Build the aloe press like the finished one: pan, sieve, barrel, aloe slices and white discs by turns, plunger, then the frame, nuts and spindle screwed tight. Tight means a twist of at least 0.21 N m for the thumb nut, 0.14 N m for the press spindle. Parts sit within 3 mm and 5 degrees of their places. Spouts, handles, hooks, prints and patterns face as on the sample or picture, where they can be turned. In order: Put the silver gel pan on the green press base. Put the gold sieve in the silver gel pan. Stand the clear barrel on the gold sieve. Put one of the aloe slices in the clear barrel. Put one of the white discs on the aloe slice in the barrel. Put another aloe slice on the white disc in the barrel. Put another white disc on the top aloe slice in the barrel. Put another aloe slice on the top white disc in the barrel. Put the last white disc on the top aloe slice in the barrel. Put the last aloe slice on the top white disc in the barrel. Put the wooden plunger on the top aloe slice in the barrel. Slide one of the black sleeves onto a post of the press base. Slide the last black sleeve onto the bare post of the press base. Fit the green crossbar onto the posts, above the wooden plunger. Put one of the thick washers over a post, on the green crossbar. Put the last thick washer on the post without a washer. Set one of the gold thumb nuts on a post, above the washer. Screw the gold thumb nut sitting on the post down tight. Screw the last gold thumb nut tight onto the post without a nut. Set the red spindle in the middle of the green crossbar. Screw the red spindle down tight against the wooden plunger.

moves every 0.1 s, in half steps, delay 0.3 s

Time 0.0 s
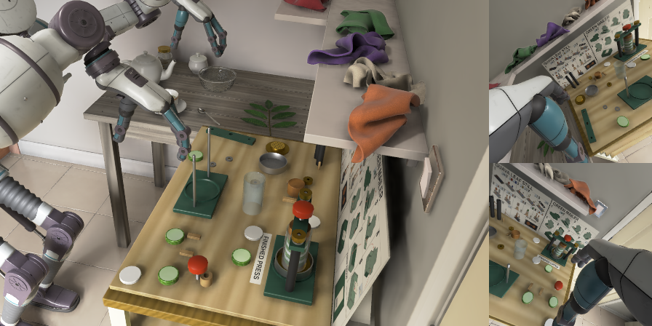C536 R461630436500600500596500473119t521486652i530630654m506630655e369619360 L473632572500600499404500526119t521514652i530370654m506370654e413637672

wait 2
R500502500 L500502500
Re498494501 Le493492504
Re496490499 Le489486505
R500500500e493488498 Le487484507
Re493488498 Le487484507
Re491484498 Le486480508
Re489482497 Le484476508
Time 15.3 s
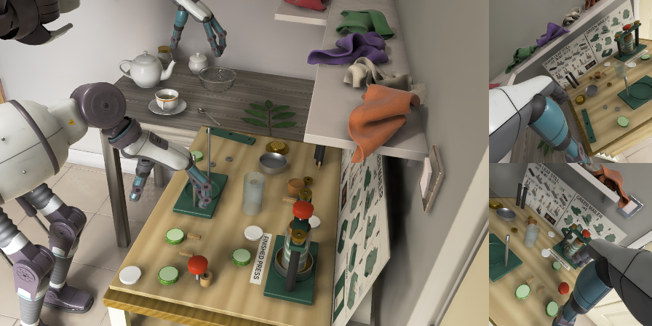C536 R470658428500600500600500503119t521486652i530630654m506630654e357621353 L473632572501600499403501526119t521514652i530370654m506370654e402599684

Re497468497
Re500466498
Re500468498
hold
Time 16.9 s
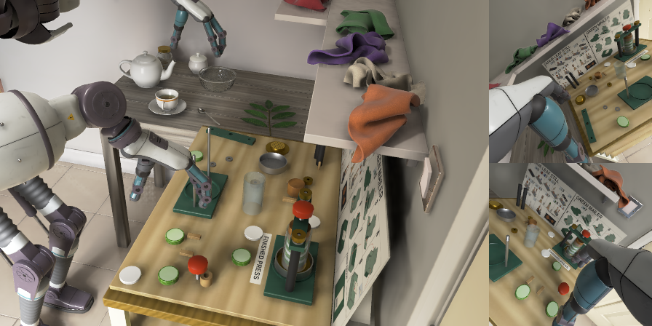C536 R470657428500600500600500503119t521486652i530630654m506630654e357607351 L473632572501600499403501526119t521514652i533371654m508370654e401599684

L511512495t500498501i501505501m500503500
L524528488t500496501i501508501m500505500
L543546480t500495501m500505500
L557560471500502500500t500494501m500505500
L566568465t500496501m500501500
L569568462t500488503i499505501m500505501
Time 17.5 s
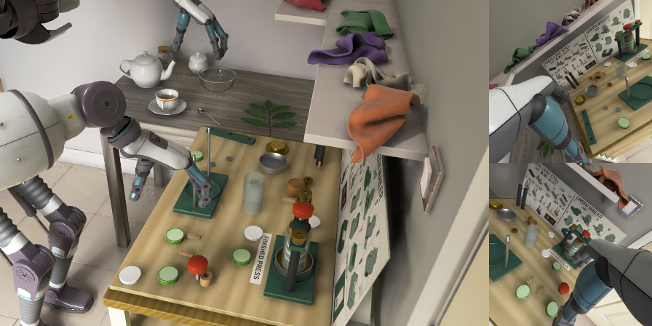C536 R470657428500600500600500503119t521486652i530630654m506630654e357607351 L475634571501600499404501526118t522512652i534376655m509373654e404600683

L568566458500502498500t499500500i499500500m500502500
L568564458t500502500i500501500
L570566458t500493501i500505501m500506500e561530460
Re500492500 L570566456t500502499i500499500m501500500
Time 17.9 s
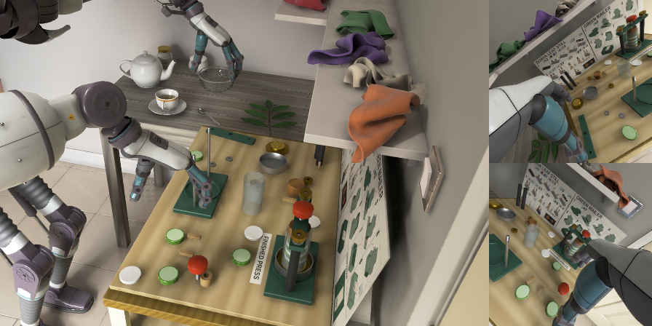C536 R470657428500600500600500503119t521486652i530630654m506630654e357607351 L489648564500600499404500527105t522504654i534380655m509377655e417605677

L570564454499502496500t500501500i500500499m500501500
L570564454t500494501i500503500m500504500
L570564454t500482502i500509501m500510500
L567564452t500507498i500496500m500497500
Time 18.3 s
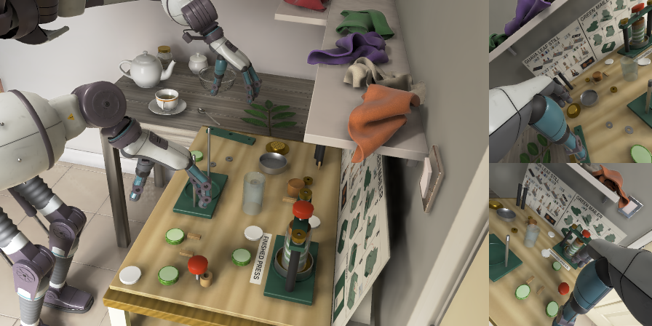C536 R470657428500600500600500503119t521486652i530630654m506630654e357607351 L504662554500600500404500528098t521501655i533383656m509382655e430612668

L567564452500502498500t500511497e549532446
L567564452t500512497e547530444
L563558453499502496500e541532446
L556554457m500499500e536530449
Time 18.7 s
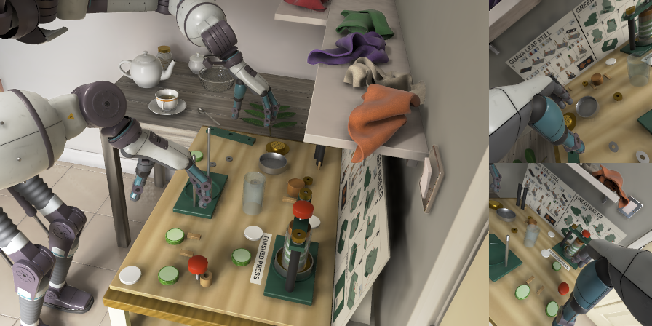C536 R470657428500600500600500503119t521486652i530630654m506630654e357606351 L519676544500600499404501529087t521493656i533386656m509386655e442621657

L542542468
L528526479
L514510491
L503502497
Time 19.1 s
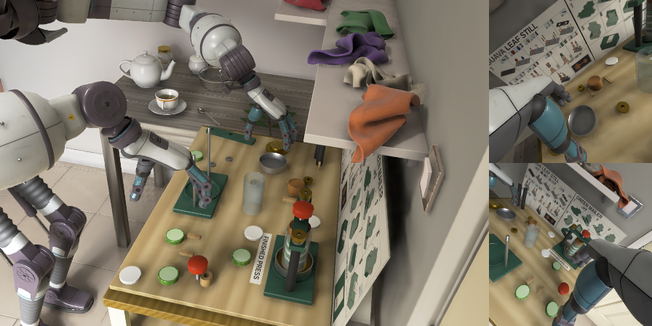C536 R470658428500600500600500503119t521486652i530630654m506630654e357607351 L533690534501600499405501530106t521505653i533379655m509379655e451627645

hold
hold
L500516500
L500534502
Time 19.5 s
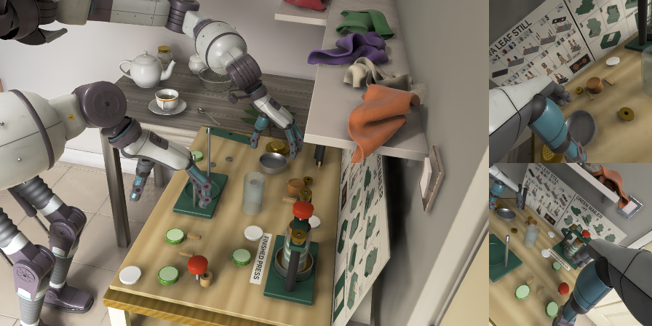C536 R470657428500600500600500503119t521486652i530630654m506630654e357607351 L536693531502600499405502530106t521505653i533379655m509379655e454629641

L498544502
L500542500
L500534498
L500524498
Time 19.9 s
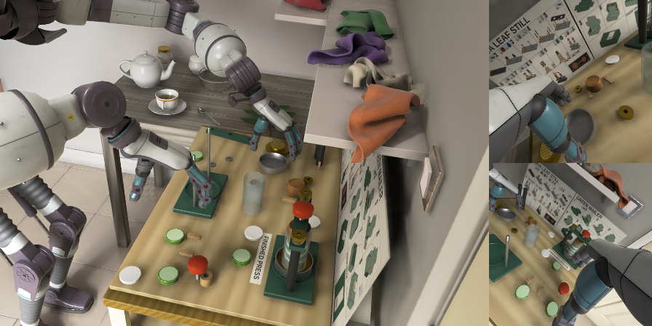C536 R470657428500600500600500503119t521486652i530630654m506630654e357607351 L536697531502600499405502530106t521505653i533379655m509379655e453631641

L500510500
hold
hold
hold
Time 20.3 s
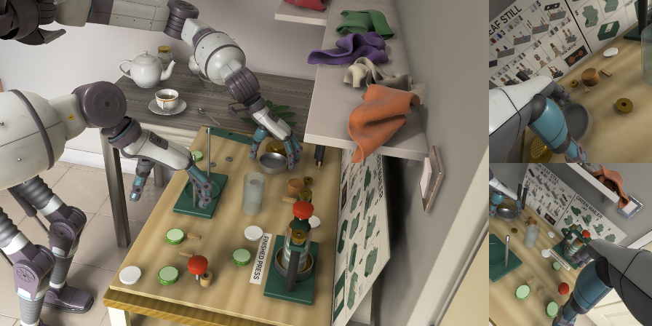C536 R470657428500600500600500503119t521486652i530630654m506630654e357607351 L536704531502600499405502530106t521505653i533379655m509379655e453634640

Lt500496500i500502500m500503500
Lt500495500i500504500m500504500
Lt500495500m500504500
Lt500495500i500503500m500505500
Lt500495500i500503500m500505500
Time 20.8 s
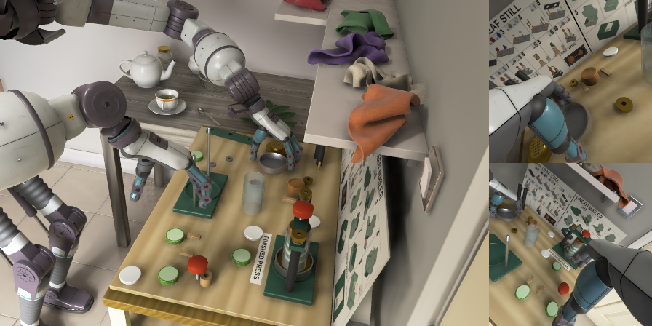C536 R470657428500600500600500503119t521486652i530630654m506630654e357607351 L536704531502600499405502530102t521503653i533381655m509381655e453635640

Lt500495500i500503500m500505500
Lt500495500i500503500m500505500
Lt500496500i500503500m500505500
Lt500501500i500503500m500500499
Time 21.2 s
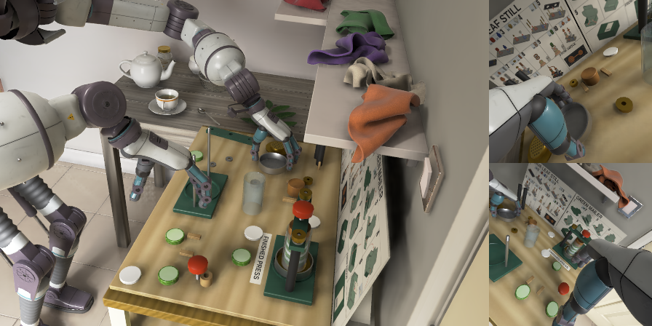C536 R470657428500600500600500503119t521486652i530630654m506630654e357607351 L536704531502600499405502530091t521497653i533385655m509387655e453635640

Lt500501500i500503500m500499500
Li500503500
Lt500497500i500499500m500501500
Lt500492500i500501500m500504500
Lt500488500i500503500m500506499
L500494498t500488500i500505500m500506499
L500484498t500488500i500507500m500508499
L493470487e507484496
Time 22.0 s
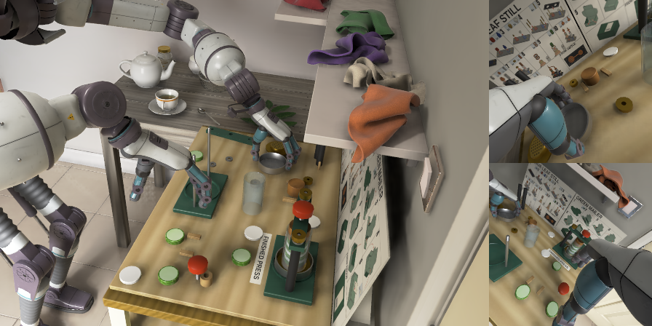C536 R470657428500600500600500503119t521486652i530630654m506630654e357607351 L536704531502600499405502530085t522494653i533388655m509389655e453635640

L483462471
L471452451t501487500m500507500
L458446440502502500500
L453440435502500500500e524486470
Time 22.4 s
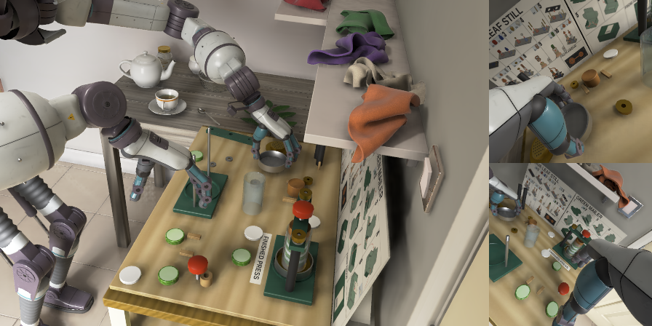C536 R470657428500600500600500503119t521486652i530630654m506630654e357607351 L536701530502600499405502530083t521493653i534390655m509390654e453633640

L448440434500498500500e527486465
L442444435500496500500e526490461
L439448438500494502500e527492457
L435452441500494502500e527492455
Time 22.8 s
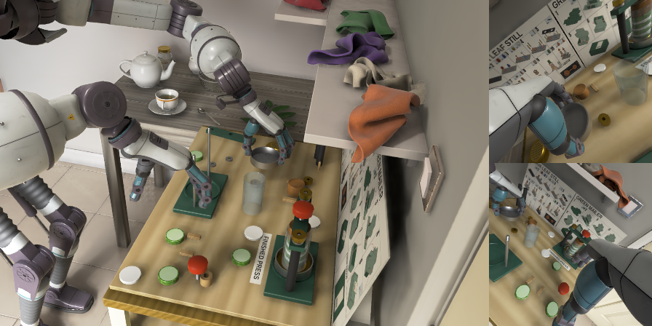C536 R470657428500600500600500503119t521486652i530630654m506630654e357607351 L527690518503600499405503530083t522493653i534390655m509390654e457631635

L428462442500494500500e524498454
L423476448500494500500e522502452
L420496456500494500500e517512457
R500500500 L421522469e507526468
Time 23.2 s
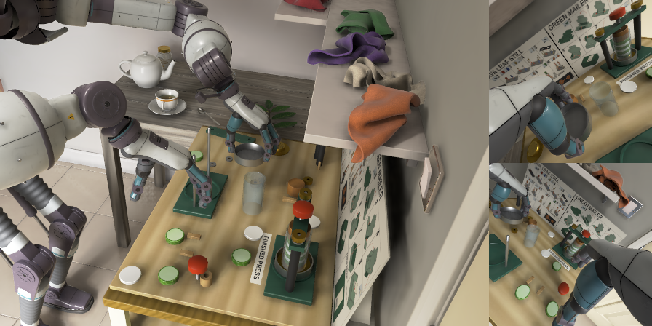C536 R470657428500600500600500503119t521486652i530630654m506630654e357607351 L514679505502600499404502526083t522493653i534390655m509390654e463629626

L425548478e499534478
L436564488500500502500e495538485
L445570494e490540490
L460562497e488534494
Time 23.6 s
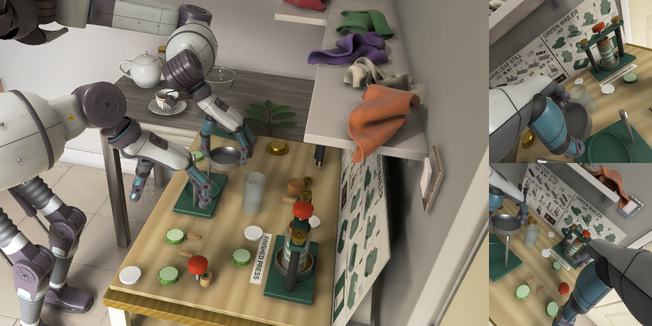C536 R470657427500600500600500503119t521486652i530630654m506630654e357607351 L497678495503600499403503523083t522493653i534390655m509390654e466632618

L475546499e491524498
L486530501
hold
L500500500
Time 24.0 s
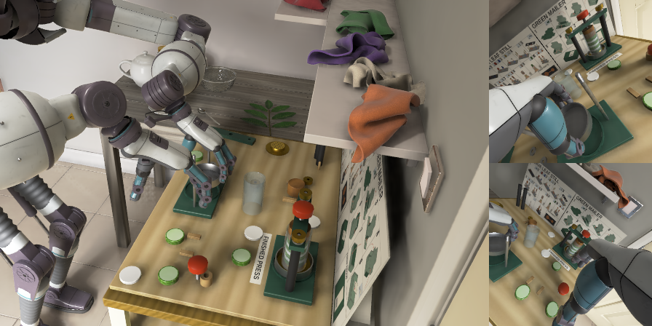C536 R470657428500600500600500503119t521486652i530630654m506630654e357606351 L485692493503600499403503522083t522493653i534390655m509390654e464640616

hold
hold
L500500500
L500504500
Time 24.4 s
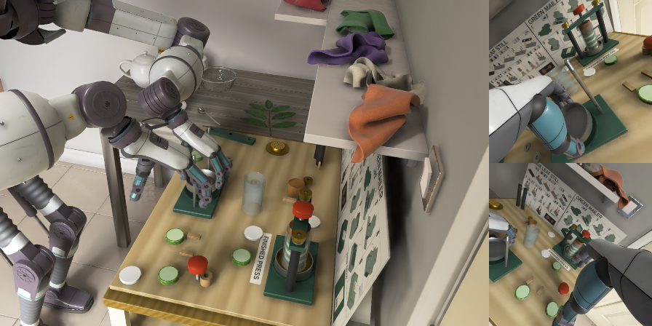C536 R470657428500600500600500503119t521486652i530630654m506630654e357607351 L483696493502600499403502523083t522493653i534390655m509390654e464642616

L500508502
L500510502
L500510500498500500500
L498510500
L498510500
L500508500
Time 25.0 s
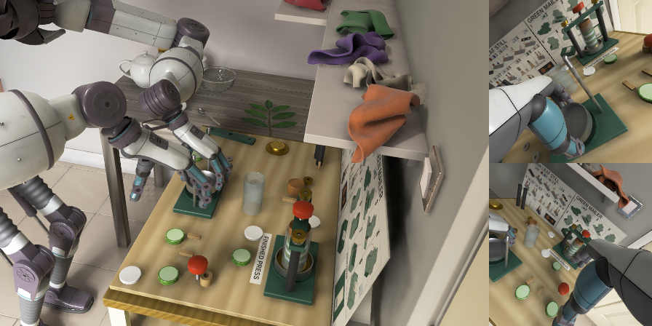C536 R470657428500600500600500503119t521486652i530630654m506630654e357607351 L483697493502600499403502523083t522493653i534390655m509390654e463643616

L500508500
L500508500
L500508500
L500508500
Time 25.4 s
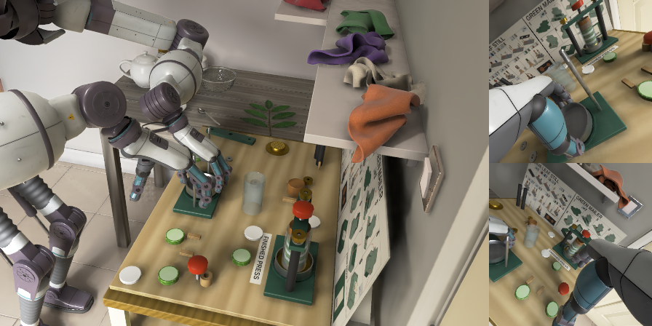C536 R470657428500600500600500503119t521486652i530630654m506630654e357607351 L483699493502600499403502523083t522493653i534390655m509390654e462645617

L500508500
L500498500
hold
hold
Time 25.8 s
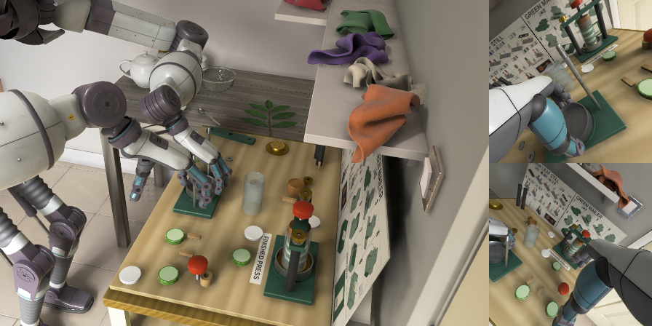C536 R470657428500600500600500503119t521486652i530630654m506630654e357607351 L483701493502600498403502523083t522493653i534390655m509390654e462645617

hold
hold
hold
L500500500t501490500i499504500m500505499
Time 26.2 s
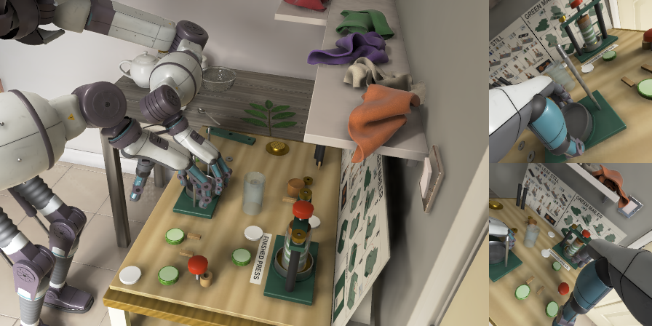C536 R470657428500600500600500503119t521486652i530630654m506630654e357607351 L483701493502600499403502523083t522493653i534390655m509390654e462646617

Lt500497500i500501500m500502500
Lt500501500i500499500m500499500
L500500500
Lt500501500i500499500m500499500
Li500499500m500499500
Lt500503500i500497500m500497500
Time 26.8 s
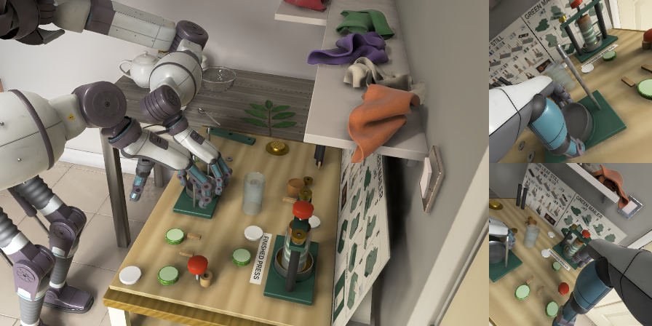C536 R470657428500600500600500503119t521486652i530630654m506630654e357607351 L483701493502600499403502523085t522494653i534389655m509389654e462646617

Lt500506500i500495500m500495500
Lt500504500i500497500m500497500
hold
L500498500
L500488500
L500474500
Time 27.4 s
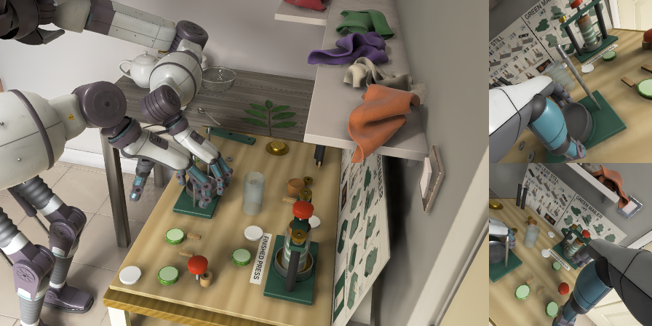C536 R470657428500600500600500503119t521486652i530630654m506630654e357607351 L483701493502600498403502523095t522500653i534384655m509384654e462646617

L500464500
L500462500
L500474500
hold
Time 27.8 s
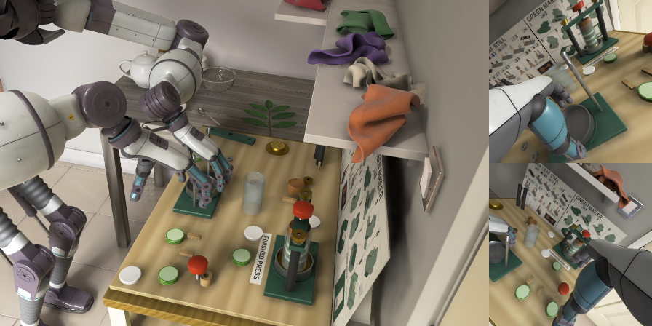C536 R470657428500600500600500503119t521486652i530630654m506630654e357607351 L483697493502600498403502522095t522500653i534384655m509384654e462645617

hold
hold
Li499499500m500501500
Lt500504500i497496500m499517497
Lt500509500i493491500m498540481
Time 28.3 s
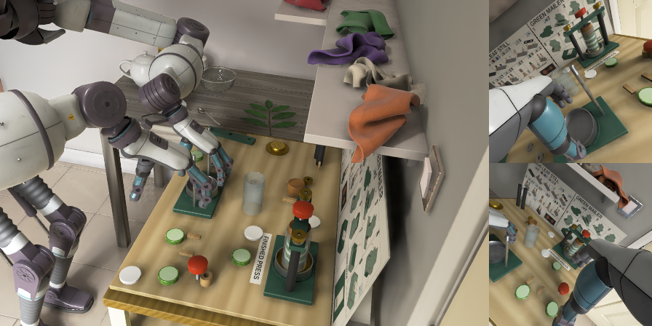C536 R470657428500600500600500503119t521486652i530630654m506630654e357607351 L483693493502600498403502523095t522500653i534384655m509384654e463643617

Lt500511499i490489498m499553455
Lt500509499i492492498m500538449
Li495496499m501518467
Lm501505488
Lt500501500m501502492
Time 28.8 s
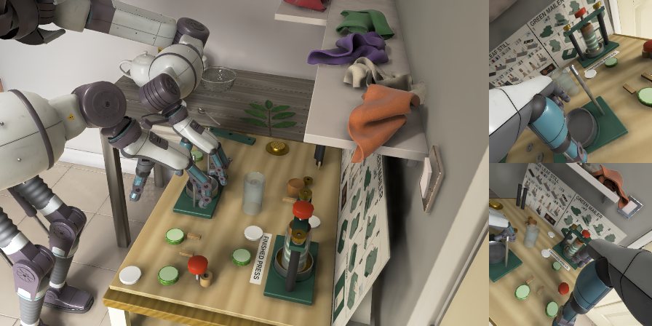C536 R470657428500600500600500503119t521486652i530630654m506630654e357607351 L483693493502600498403502523087t522508653i526374654m507428631e463643617

hold
Lm500500496
L504490499t500496501i500503501
L512474497t500493501i500507501e509480496
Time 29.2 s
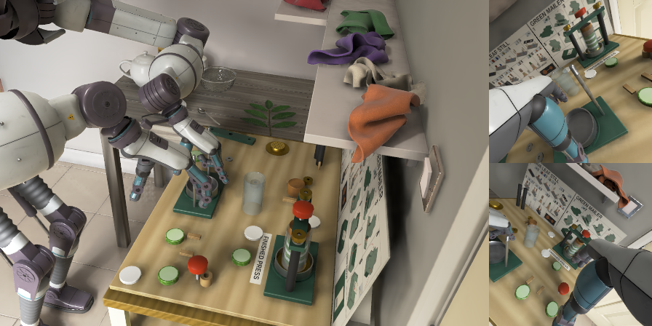C536 R470657428500600500600500503119t521486652i530630654m506630654e357607351 L483693493502600498403502523085t521514652i522372653m508446597e463643617

L526454496t500490501i500509501e513468495
L540432497t500489501i500510500e516460496
L556426502t500490501i500509500e515456501
L570434509i500510500e510458506
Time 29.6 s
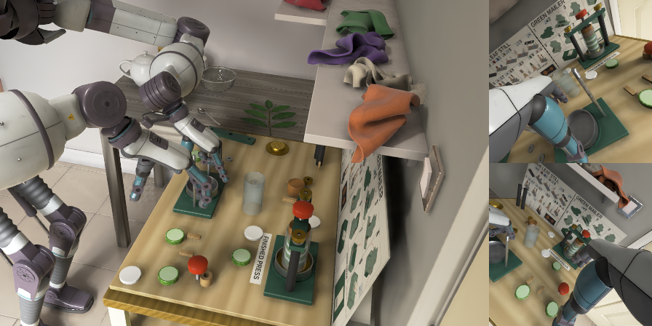C536 R470657428500600500600500503119t521486652i530630654m506630654e357607351 L484691493502600498403502523080t521511652i522377655m508446593e464641616

L581452521t500497498i500510498e502466516
L586476534t500495499i500510492e494478528
L587500548t500492500i501510487e486488538
L583518559t500492498i501506489e478494548
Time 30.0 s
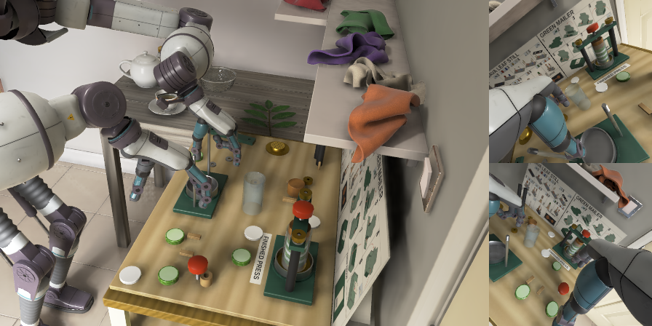C536 R470657428500600500600500503119t521486652i530630654m506630654e357607351 L496676494502600499403502522060t522498654i522390655m508446593e467632617

L575530569500502498500t500490492i501504492e473498551
L566538573500504498500t502489484i501503494e469502554
L559542579500504498500t502490488i500501500e467504555
L553542582500504498500t500496501i501504497m500500499e465504555
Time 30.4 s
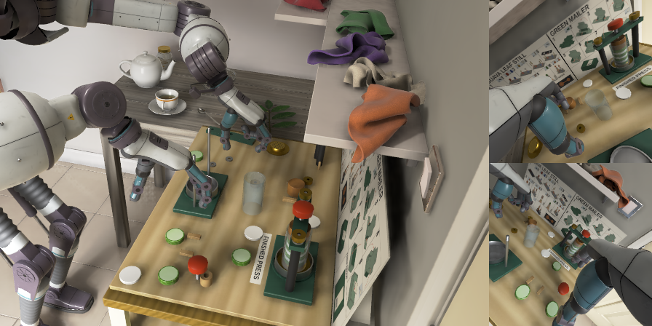C536 R470657428500600500600500503119t521486652i530630654m506630654e357607351 L514674503501600499403502523045t522490653i523404642m508446593e464628624

L546544584500504500500t499501500i500501498m500500501e465504553
L540544585t500500496i500499500m500500501e464502551
L538544588500502498500t501497496i500500502m500500499e464498549
L537544590500504498500t500500497i500499499m500500499
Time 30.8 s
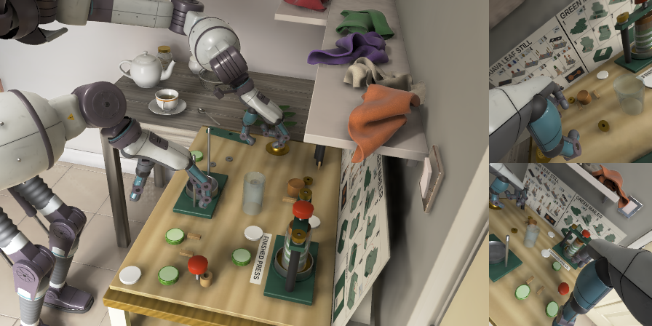C536 R470657428500600500600500503119t521486652i530630654m506630654e356607351 L528683520502600499403502526031t524478641i524407638m508446593e457629636

L532540589500504500500t500501500i500500499
L529536584500504500500t500498499i500502499m500500499
L522530571t500500497i500500499m500500501
L515522550t500499499i500501500m500500501
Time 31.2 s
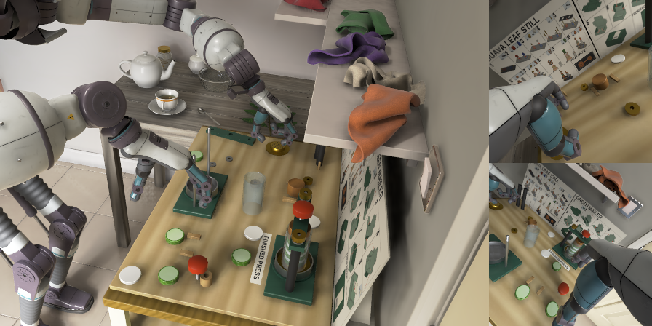C536 R470657428500600500600500503119t521486652i530630654m506630654e357607351 L537693539502600499404502528030t524477638i524408637m508446592e450629646

L510510528t501501498i500498500e492492510
L504504509t501500498i500499500
L500500502
hold
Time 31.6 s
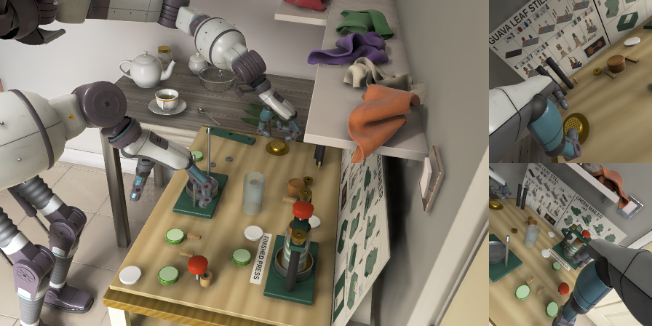C536 R470657428500600500600500503119t521486652i530630654m506630654e357607351 L541699554502600499405502530029t523476636i524408636m508446593e444629653

hold
L500514502
L500530502
L500538500
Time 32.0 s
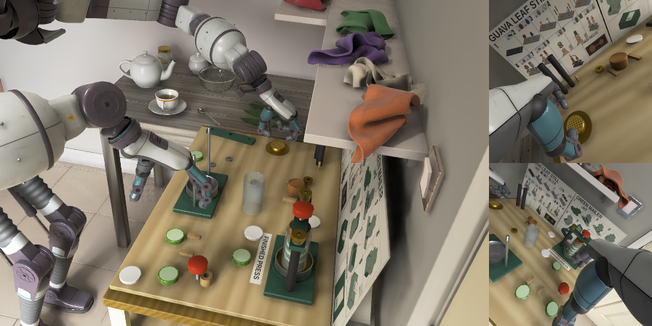C536 R470657428500600500600500503119t521486652i530630654m506630654e357607351 L542700556502600499405502530030t524476634i524407636m508446593e443628653

L500534500
L500520500
hold
hold
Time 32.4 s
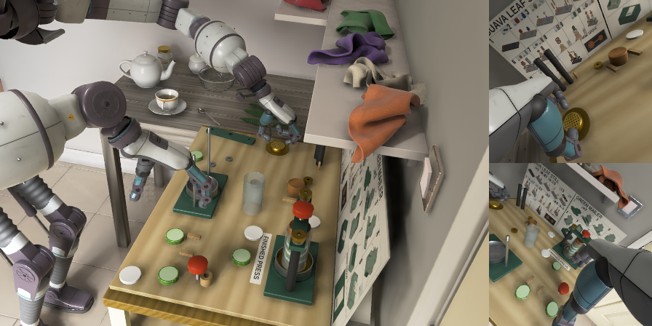C536 R470657428500600500600500503119t521486652i530630654m506630654e357607351 L542705556502600499405502530030t524476634i524407636m508446593e443630653

hold
hold
L500504500
L500508500
L500510498500502500500
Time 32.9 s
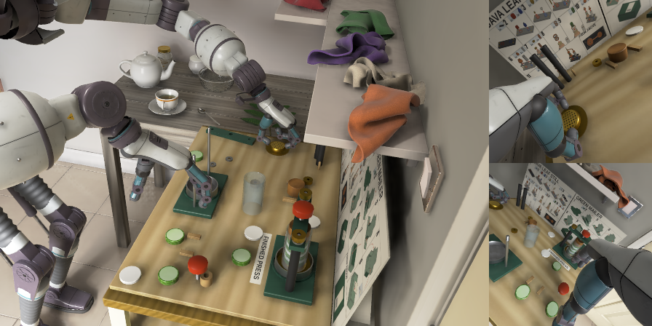C536 R470657428500600500600500503119t521486652i530630654m506630654e357606351 L542708556502600499405502530030t524476634i524407636m508446593e443631652

L500508498
L500508500
L502510500
L500500500
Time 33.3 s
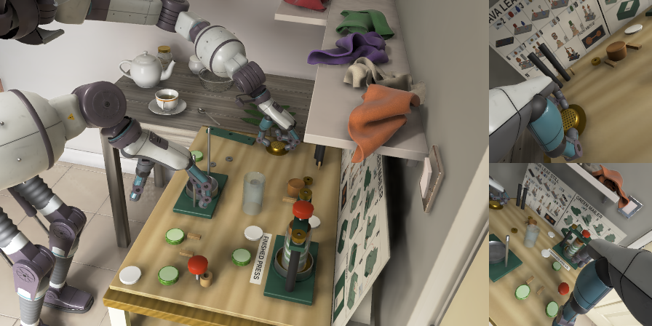C536 R470657428500600500600500503119t521486652i530630654m506630654e357606351 L542709556502600499405502531030t524476634i524407636m508446593e443632652

hold
Li500499500
hold
hold
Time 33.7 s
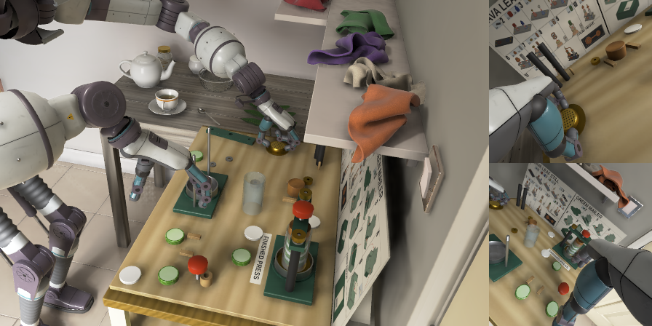C536 R470657428500600500600500503119t521486652i530630654m506630654e357606351 L542709556502600499405503531030t524476634i524407636m508446593e443632652

hold
L502496500
L502492500
L500492500
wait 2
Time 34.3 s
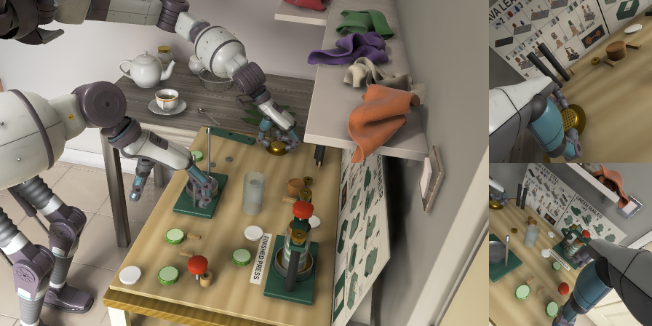C536 R470657428500600500600500503119t521486652i530630654m506630654e357607351 L542709556502600499405502531030t524476634i524407636m508446593e443632652

hold
Lt500497499i501504499
Lt500495499i501505499
hold
Lt500499500i500501500
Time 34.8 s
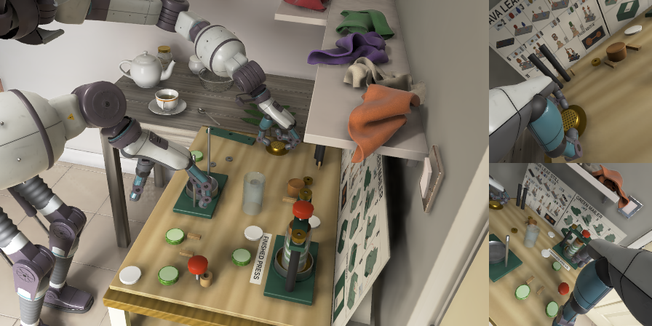C536 R470657428500600500600500503119t521486652i530630654m506630654e357606351 L542708556502600499405502531030t524476634i524407636m508446593e443632652

Lt500494498i500506498m500500498
Lt501487497i502513496m500501496
Lt502482494i503518493
Lm500500496
L500496500t502481494i503519493m500500496
L500484498t501481494m500500496
